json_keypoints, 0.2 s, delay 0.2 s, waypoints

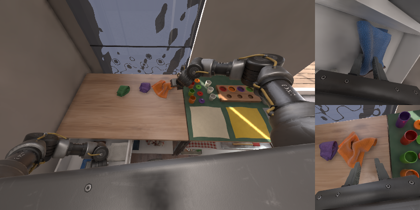R 659 -191 865, 54 6 -84, 5 -100 -3, 37. L 217 406 619, 7 53 -85, 11 84 53, 27. Base. Head -6 57. Camera 120 -7 1467, 54 -5 -84, -10 -99 0
{"right": {"points": [593.9, -197.5, 965.6, 657.6, -161.8, 866.1, 660.8, -219.2, 864.1]}, "left": {"points": [208.3, 342.7, 720.5, 219.0, 425.8, 631.5, 214.0, 386.5, 606.5]}, "base": [0.0, 0.0, 0.000], "head": [-0.100, 1.000]}

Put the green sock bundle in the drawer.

{"right": {"points": [595.2, -197.7, 965.9, 657.8, -162.3, 865.6, 660.5, -219.6, 863.4]}, "left": {"points": [209.1, 339.1, 759.2, 217.2, 407.6, 658.2, 211.8, 364.9, 639.7]}}
